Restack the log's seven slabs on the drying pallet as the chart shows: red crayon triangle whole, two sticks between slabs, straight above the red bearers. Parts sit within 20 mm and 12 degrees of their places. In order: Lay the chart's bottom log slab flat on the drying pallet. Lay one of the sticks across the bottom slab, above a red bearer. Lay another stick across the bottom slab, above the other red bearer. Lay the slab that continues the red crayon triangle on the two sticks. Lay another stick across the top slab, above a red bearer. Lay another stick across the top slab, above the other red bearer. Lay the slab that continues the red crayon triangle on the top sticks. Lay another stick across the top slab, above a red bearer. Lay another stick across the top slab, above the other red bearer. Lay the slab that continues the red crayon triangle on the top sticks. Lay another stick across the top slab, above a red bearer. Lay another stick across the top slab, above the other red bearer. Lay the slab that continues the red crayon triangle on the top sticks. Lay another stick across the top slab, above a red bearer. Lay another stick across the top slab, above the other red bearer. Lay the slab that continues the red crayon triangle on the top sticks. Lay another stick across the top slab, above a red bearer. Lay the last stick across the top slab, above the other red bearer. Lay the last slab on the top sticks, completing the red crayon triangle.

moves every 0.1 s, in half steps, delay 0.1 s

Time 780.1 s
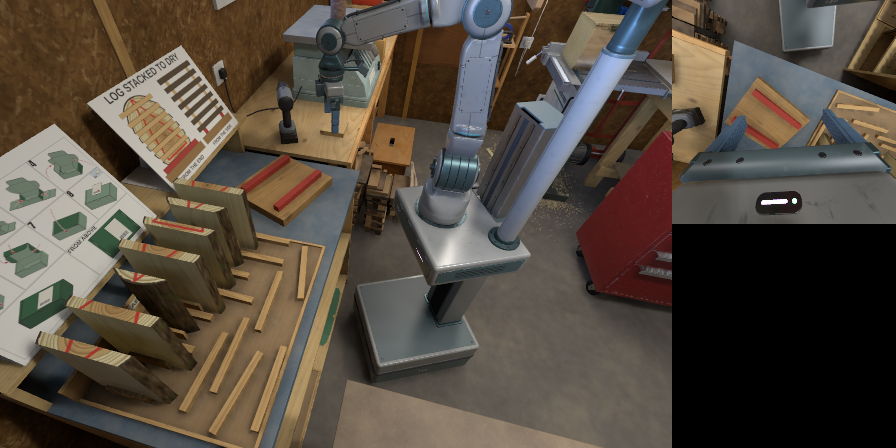C547 R500629475499600500518500402110e583550455

hold
B500500498
B499500494
B498500487
B497500479
B496500472
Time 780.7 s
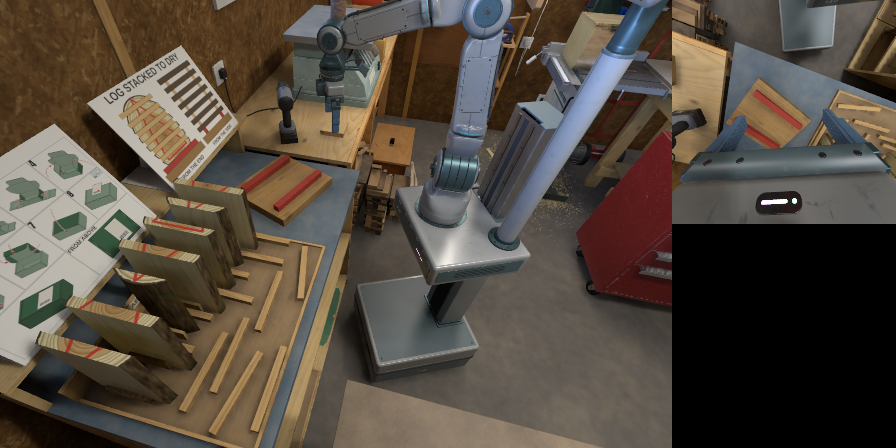C547 R501629477499600500516500401110e585550455

B496500466
R502500501 B495500460
B494500454
B493500449
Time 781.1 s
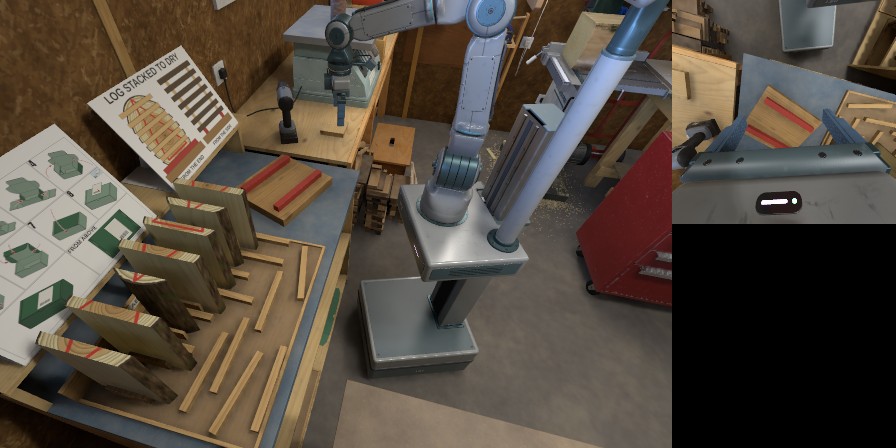C547 R508629488499600500505500400110e589550458

B492500444
R499500502 B491500439
B491501434
B491501429
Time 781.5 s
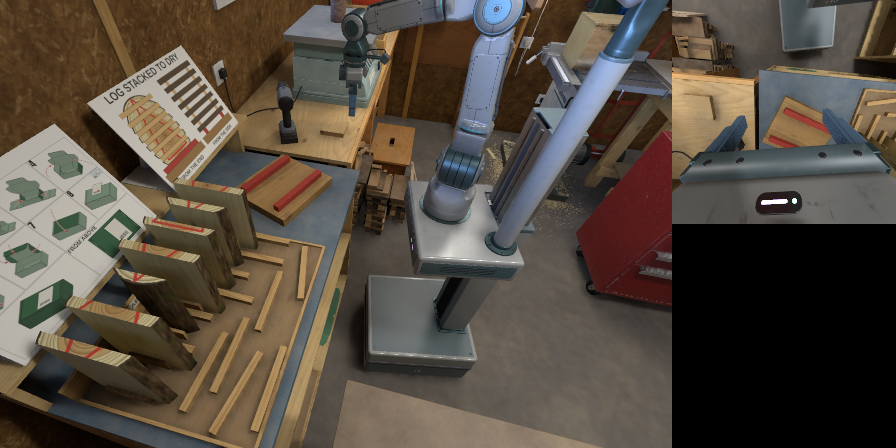C547 R521629504499600500488500401110e596550461

B490501425
B489501423
B489501420
B489501417
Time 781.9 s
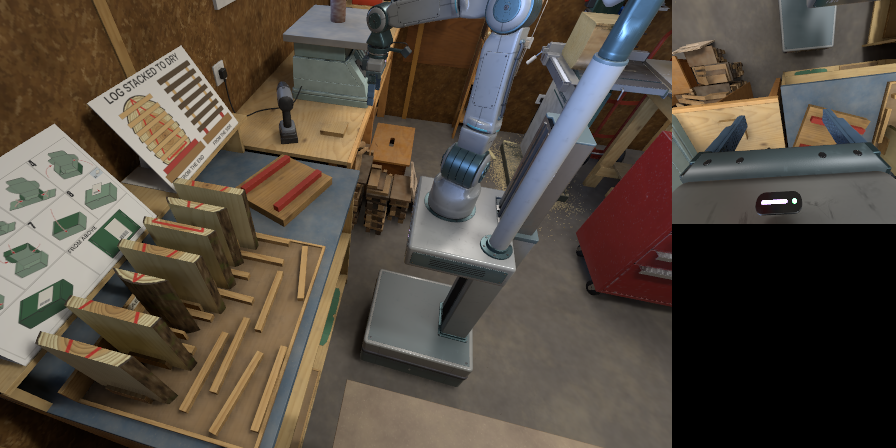C547 R542629521500600500467500406110e606550462

R500500500 B488501414
B488501413
B488501413
R500500500 B488501412
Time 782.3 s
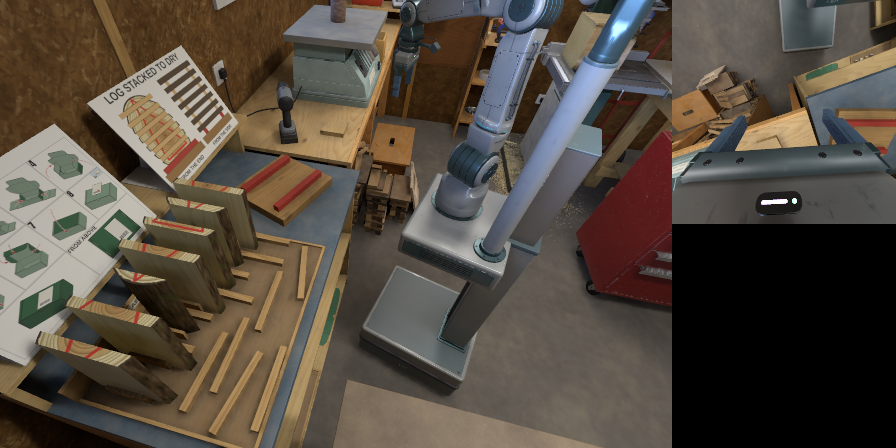C547 R570629534500600501444500417110e617550461

B488501412
B488501413
B488501415
B489501416
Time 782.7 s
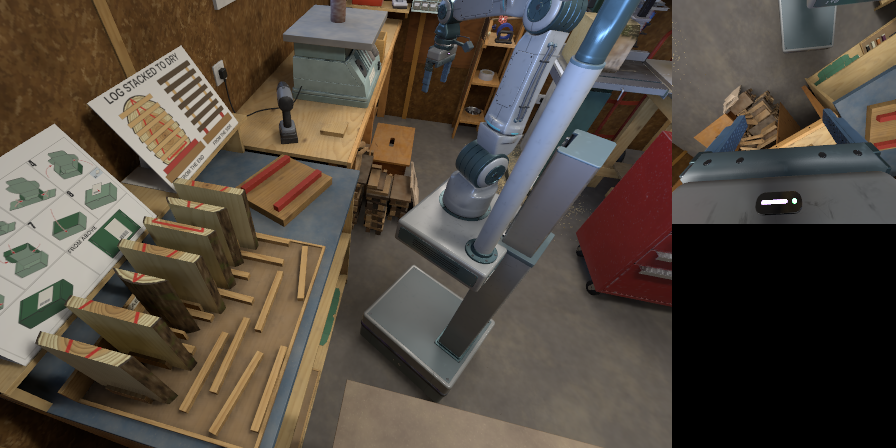C547 R601629540500600501425500434110e627550457

B489501418
B489501421
B490501425
B490501428
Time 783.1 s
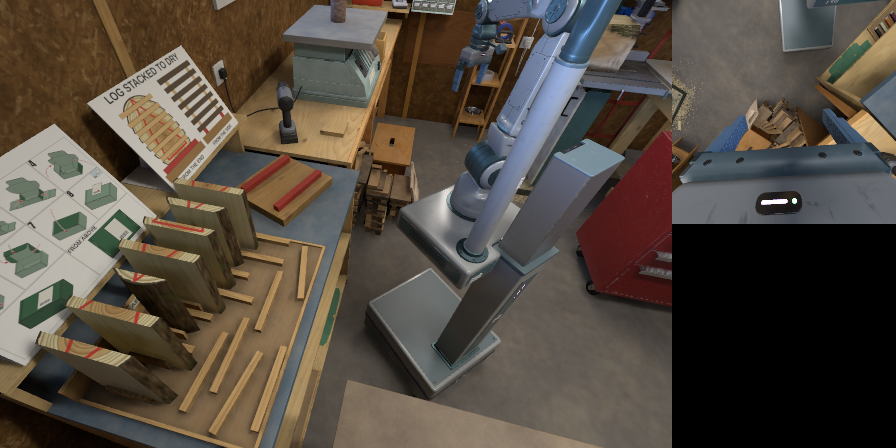C547 R630629538500600501411500454110e636550452

B491501432
B491501437
B492501443
B493501448
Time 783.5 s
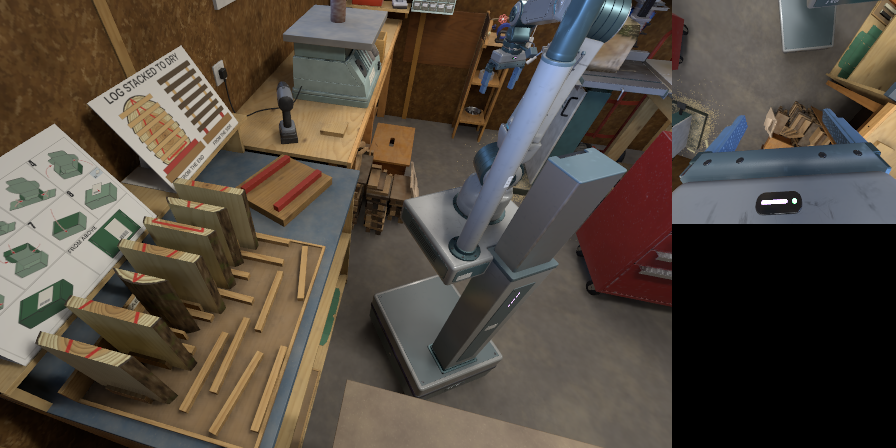C547 R653629531500600501404500472110e641550445

R497500500 B494501453
B494501458
B495501465
B496501471
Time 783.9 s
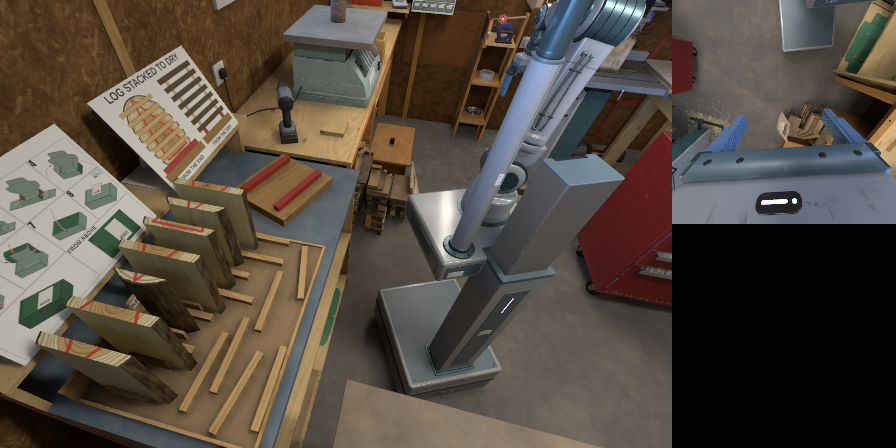C547 R667629524500600501401500486110e644550441

B497501478
B498501484
B499501490
R499500502 B499501497
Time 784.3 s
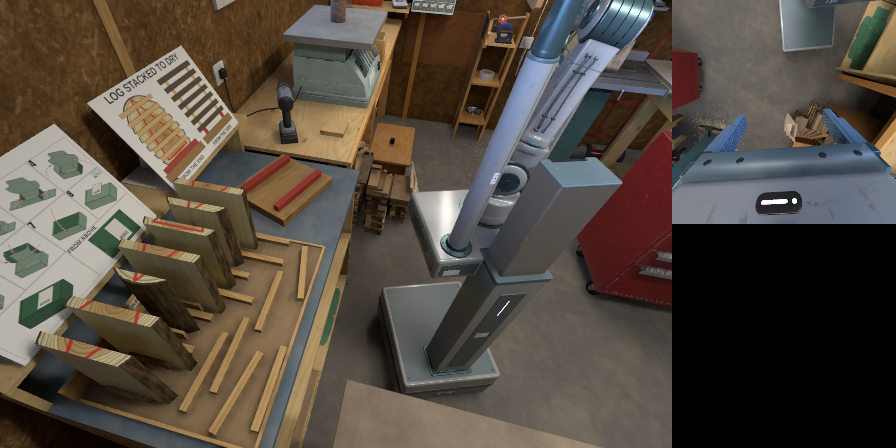C547 R673629520500600501400500491110e645550439

B497501504
B493501513
R500498497 B488500523
B484500533
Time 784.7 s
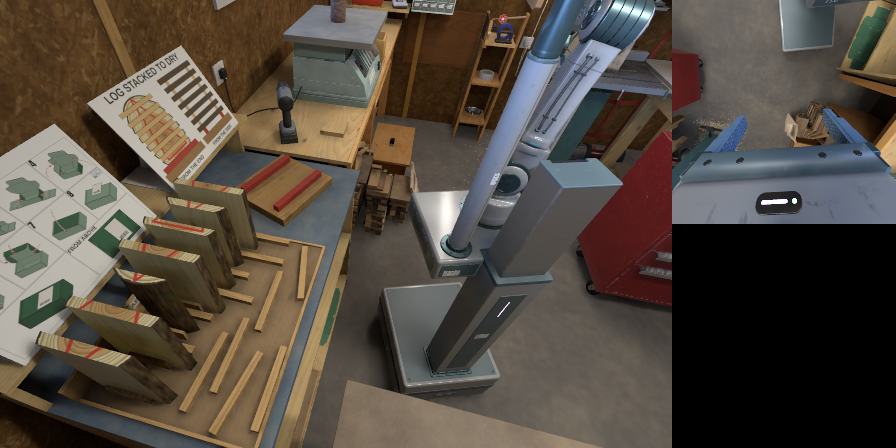C547 R672629519500600501400500490110e645550437

R498500499 B479500542
B475499549
B471499557
R498498499 B467498564
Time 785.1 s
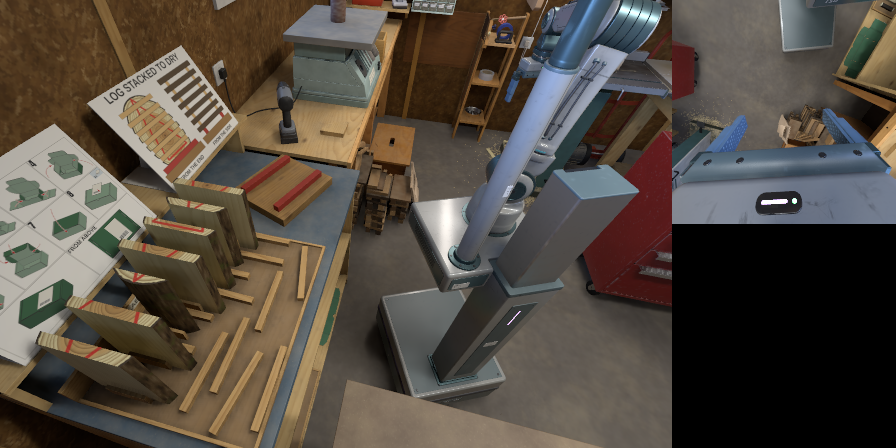C547 R662629514500600501402500479110e644550429

B464498570
B461497577
R500500500 B458496580
B456496584
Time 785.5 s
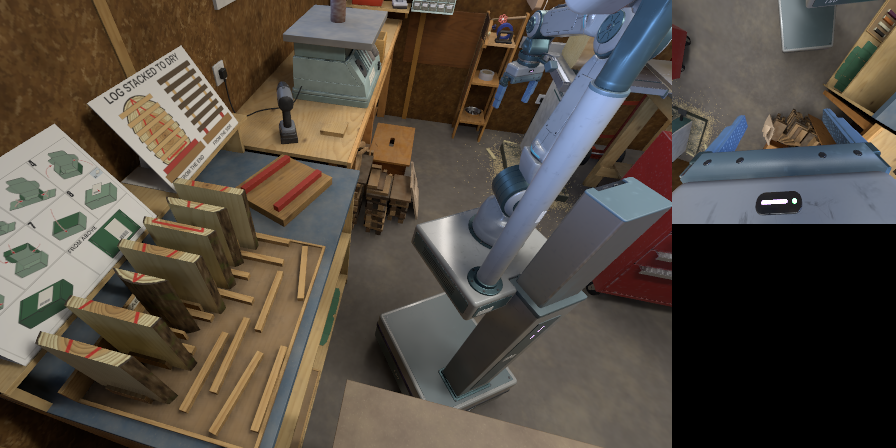C547 R646629504500600501408500461110e645550416

B454495585
B453495587
B452495587
B451495586
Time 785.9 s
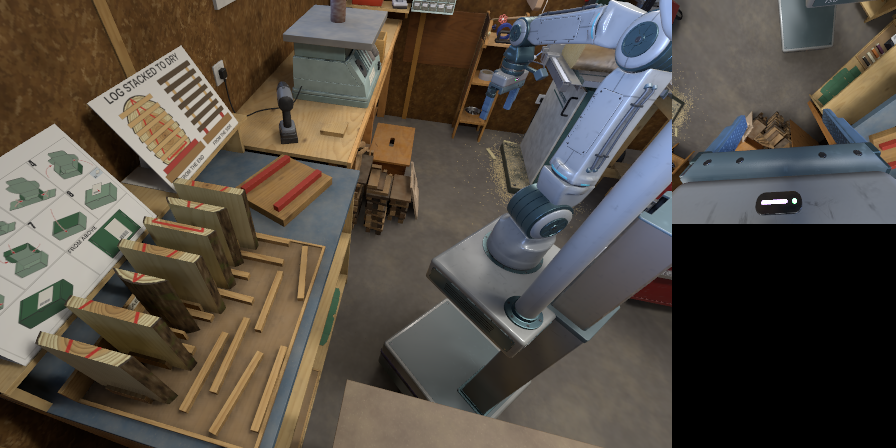C547 R628629487500600501420500439110e649550401

B451495586
B452495584
B453495582
B454495579
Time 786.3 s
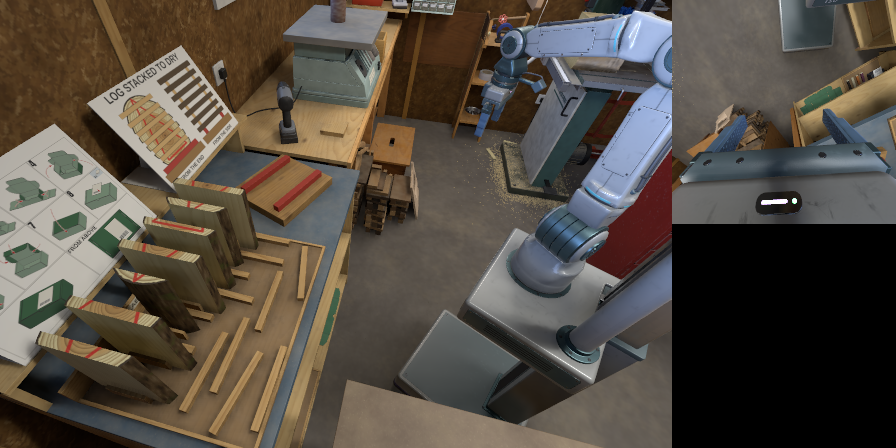C547 R615629464500600501439500421110e657550387

B456495575
B458496570
B460496565
B463497560
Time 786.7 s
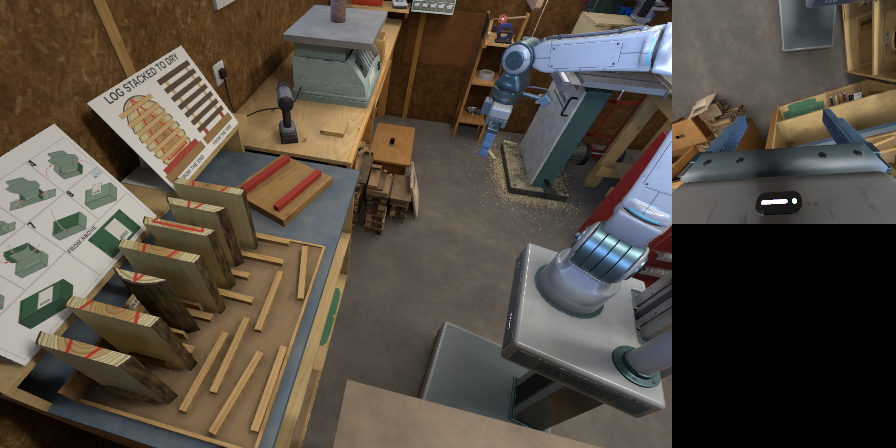C547 R609629442500600501458500409110e668550377

B467497556
B471497549
B475498543
R502500501 B479498534
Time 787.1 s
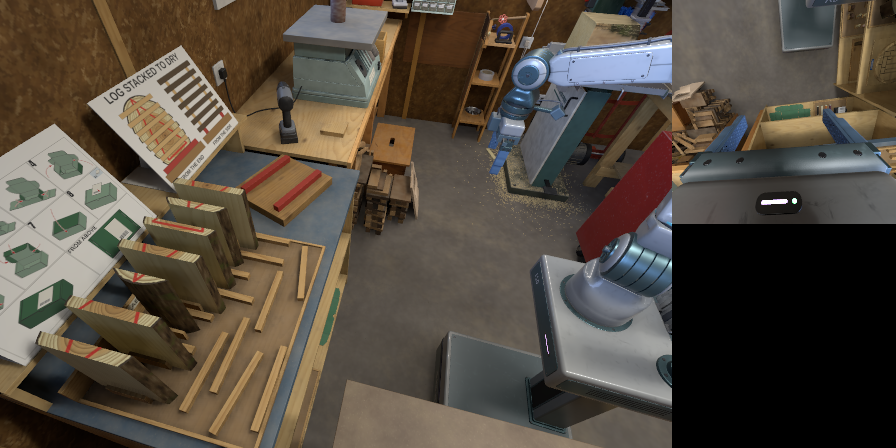C547 R608629425499600501474500403110e676550371

B483498527
B487498521
B491499512
R499500502 B496499505
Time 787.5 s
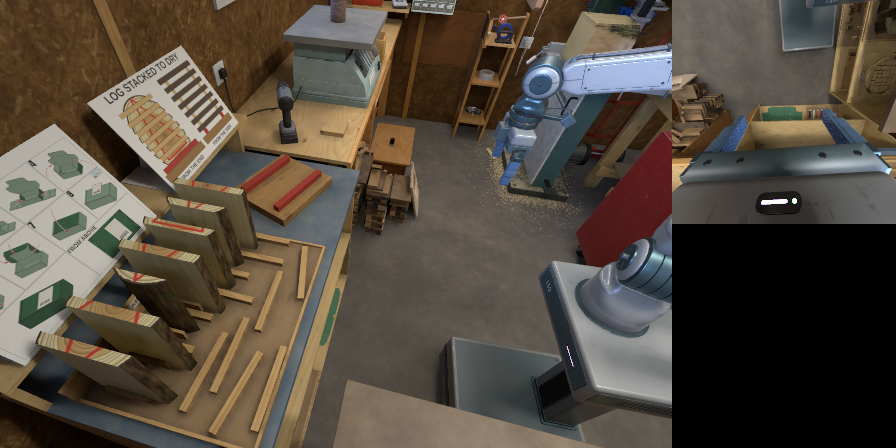C547 R610629418499600501482500402110e681550369

hold
hold
hold
hold
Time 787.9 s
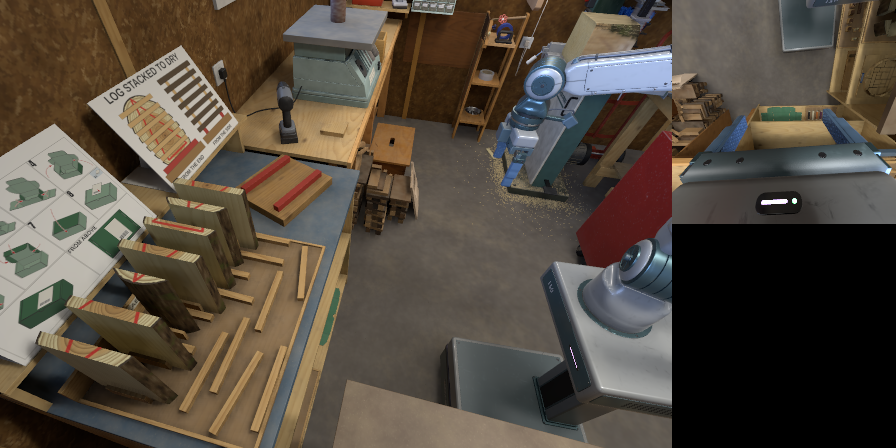C547 R610629418499600500482500402110e681550369

hold
hold
hold
hold
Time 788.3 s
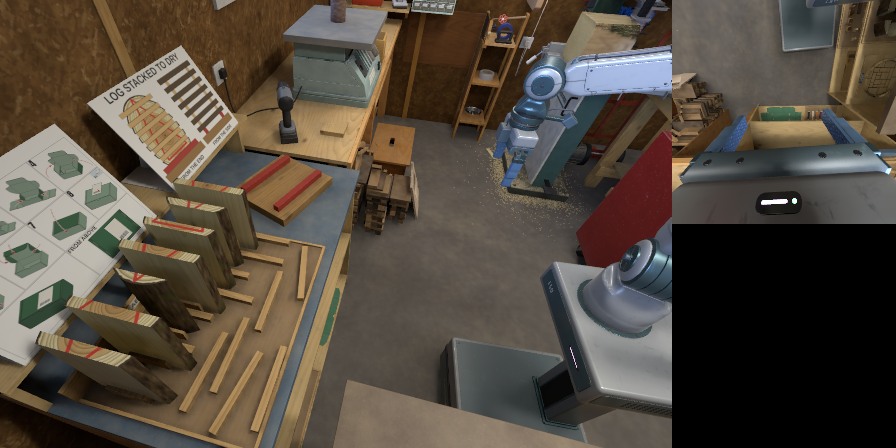C547 R610629417499600500482500402110e681550369

hold
B501500500
B506500499
B514500499
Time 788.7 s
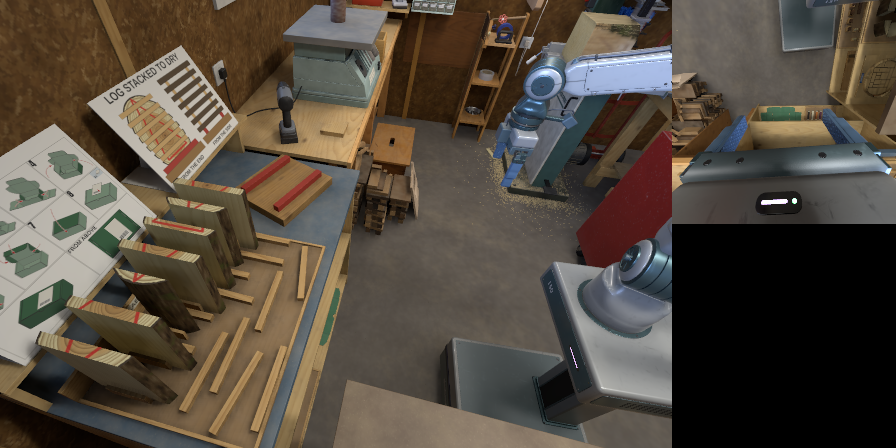C547 R610629417499600500482500402110e680550369

B523500500
B532500504
B540501506
B546501505
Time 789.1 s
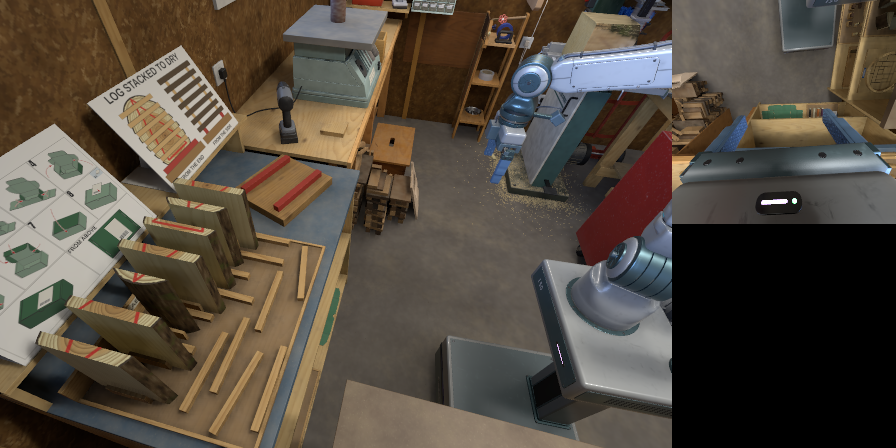C547 R600629421499600500480500402110e668550372

B552501503
B558501501
B563501500
B567501499
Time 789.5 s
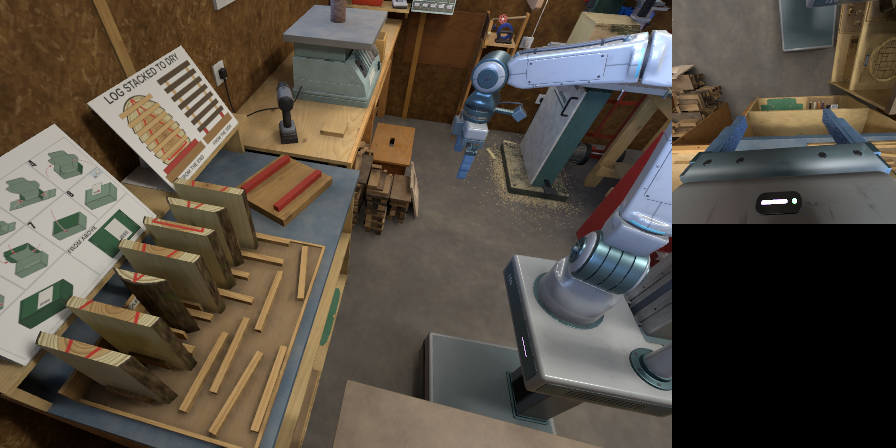C547 R578629426499600500480500402110e644550377

B570501497
B572501496
B572501495
B571501495
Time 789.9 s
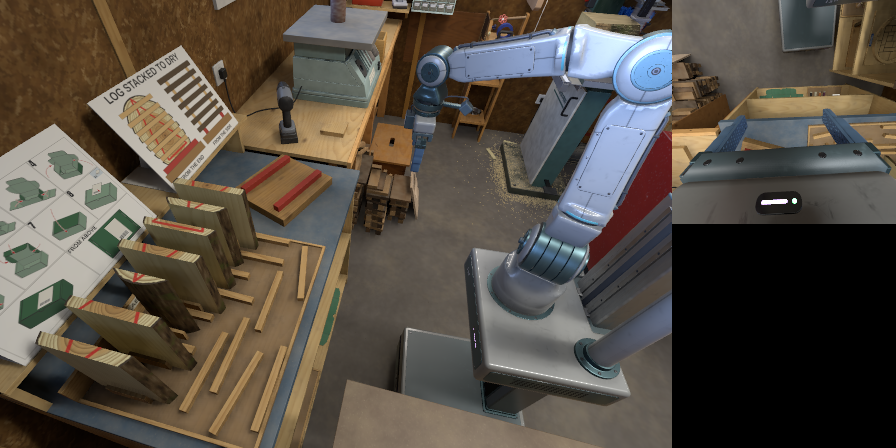C547 R549629433499600500479500402110e615550383

B570501494
B568501493
B564501492
B559501493
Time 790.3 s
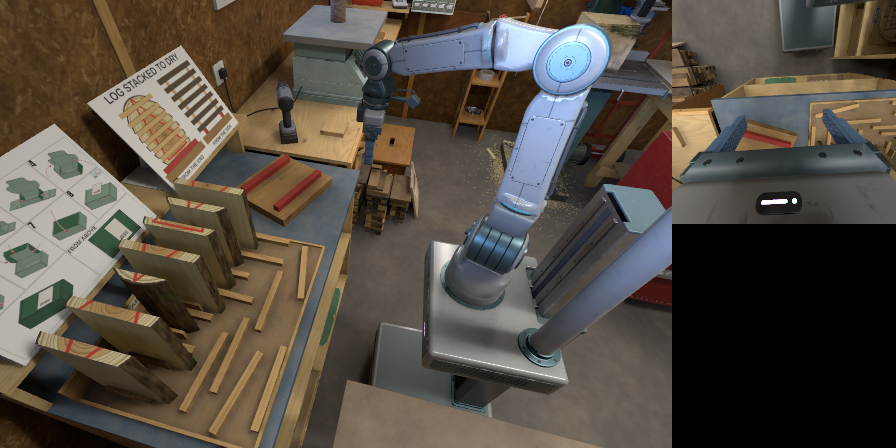C547 R521629440500600500478500402110e587550389

B554501493
B548500494
B541500494
B533501496
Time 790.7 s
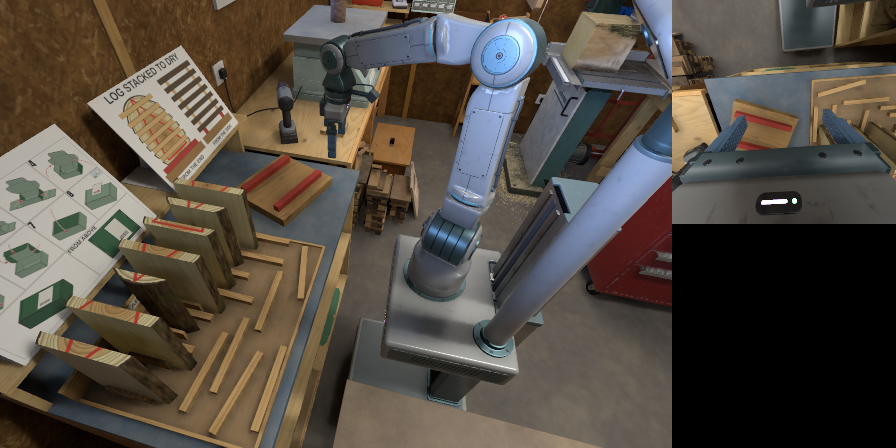C547 R500629446500600500476500403110e567550394

B525501499
B517501498
B508501498
hold
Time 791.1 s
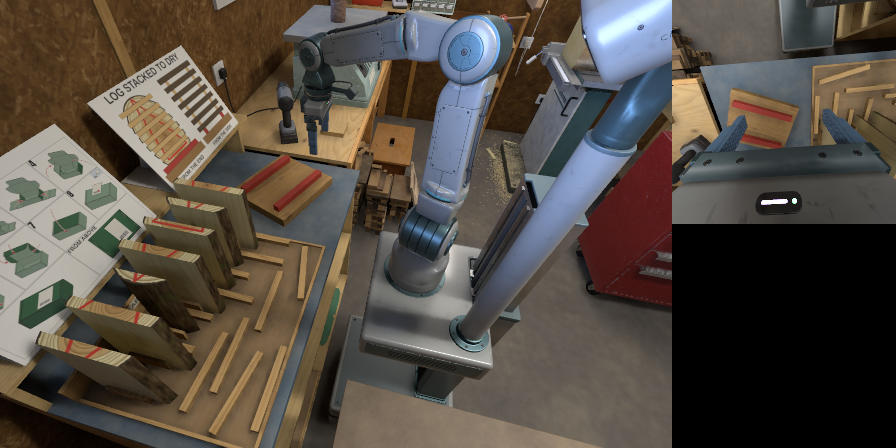C547 R491629449500600500476500403110e559550396

hold
hold
hold
R500498500 B500500500
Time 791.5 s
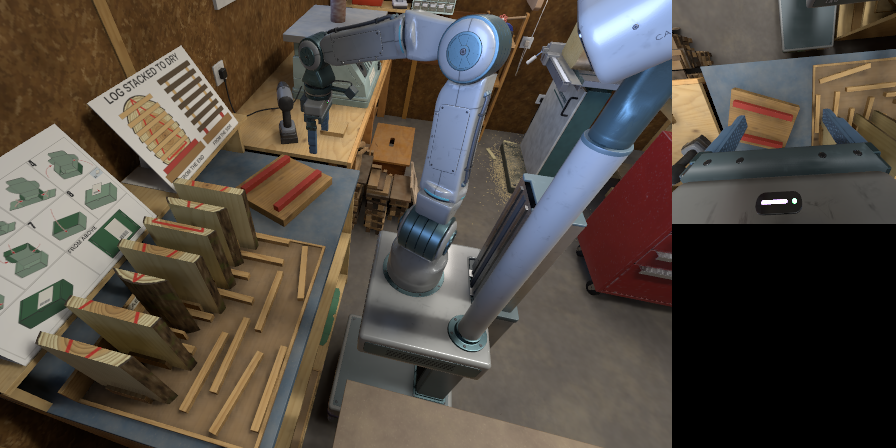C547 R492629449499600500476500403110e559550396

R500490500e500490500
R500480500e500480500
R500480500e502478501
Re500488500
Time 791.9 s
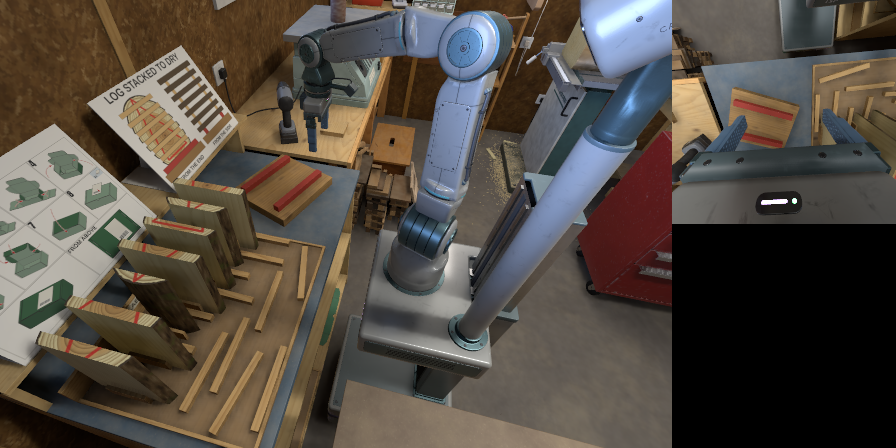C547 R492626449499600501476500403110e559547396

R500498500
hold
hold
hold
